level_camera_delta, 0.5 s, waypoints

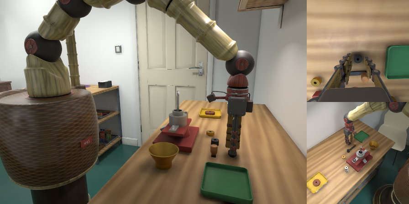R 266 307 602, 0 100 0, -35 0 -94, 38. Base. Camera 346, -1 23 97, 100 3 0

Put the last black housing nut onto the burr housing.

R499510500500500499476 B500500500
